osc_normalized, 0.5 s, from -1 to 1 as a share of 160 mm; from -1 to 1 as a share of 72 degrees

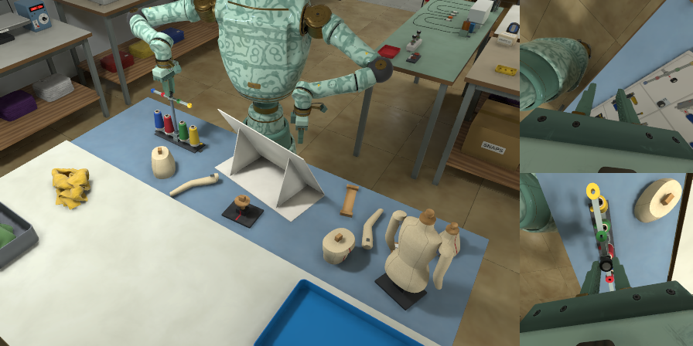R 345 -306 259, 0 0 -100, 98 -18 0, 22. L 295 261 132, 0 0 -100, 96 27 0, 37. Base. Camera 1631 592 1135, -70 -27 -66, -36 93 0

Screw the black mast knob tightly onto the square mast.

[-0.004, 0.004, -0.019, 0.000, 0.000, 0.000, 0.99, 0.000, 0.000, 0.000, 0.000, 0.000, 0.000, 0.33, 0.000, 0.000, 0.000]
